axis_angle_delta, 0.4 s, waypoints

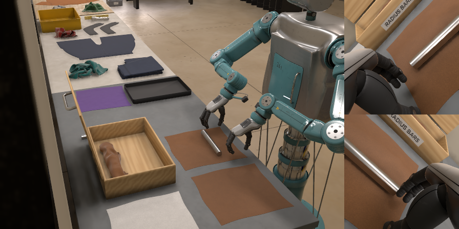R 407 -88 891, 2 0 -100, 100 -3 2, 47, tips 15 16 124, 21 78 125, 4 78 125. L 399 128 897, 1 0 -100, -100 7 -1, 47, tips 15 -15 125, 21 -78 125, 4 -78 125. Base. Camera 1075 1196 1736, -30 -82 -48, -94 34 0

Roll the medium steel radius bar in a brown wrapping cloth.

right position: -0.8 -1.2 -0.3; rotation: 0.06 0.14 -0.99 0.4; gripper: 4.7; thumb: 0.0 0.0 0.0; index: 0.0 -0.1 0.0; middle: 0.0 -0.1 0.0
left position: 0.0 -0.8 -1.0; rotation: -0.06 -0.36 0.93 0.6; thumb: 0.0 0.0 0.0; index: 0.0 0.0 0.0; middle: 0.0 0.1 0.0
base: 0.0 0.0 0.0
